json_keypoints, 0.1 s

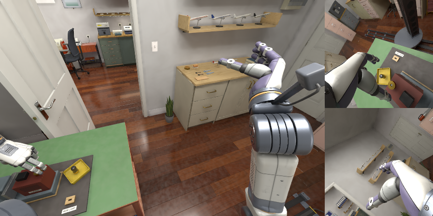R 540 -68 665, 73 66 17, 63 -75 20, 96, tips 15 -12 123, 21 106 124, 4 106 125, -13 107 122, -28 104 102. L 226 636 236, 5 13 -99, -15 98 12, 96, tips 15 11 123, 23 -103 125, 6 -105 125, -10 -40 66, -21 -39 59. Base. Camera 132 26 778, 74 23 -63, 30 -96 0
{"right": {"points": [453.2, -147.4, 643.9, 503.7, -24.4, 653.2, 577.3, -111.0, 676.4], "thumb": [14.9, -12.0, 123.1], "index": [21.1, 105.7, 124.2], "middle": [3.9, 106.3, 125.3], "ring": [-12.6, 106.7, 121.6], "little": [-28.1, 104.4, 102.2]}, "left": {"points": [219.9, 620.7, 354.6, 217.3, 692.7, 242.5, 234.7, 578.9, 228.9], "thumb": [15.2, 10.8, 123.4], "index": [23.4, -103.3, 125.0], "middle": [6.4, -104.9, 125.2], "ring": [-10.0, -40.3, 65.7], "little": [-21.3, -39.3, 59.2]}, "base": [0.0, 0.0, 0.000]}

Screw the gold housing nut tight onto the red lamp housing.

{"right": {"points": [452.8, -147.9, 644.0, 503.4, -24.9, 653.2, 576.9, -111.6, 676.4]}, "left": {"points": [201.6, 571.9, 374.2, 204.4, 658.2, 272.7, 222.8, 547.1, 245.0], "thumb": [15.3, 11.9, 123.1], "index": [23.4, -105.4, 124.7], "middle": [6.3, -106.5, 124.9], "ring": [-10.0, -40.5, 65.7], "little": [-21.1, -39.7, 58.8]}, "base": [-0.1, 0.1, 0.000]}
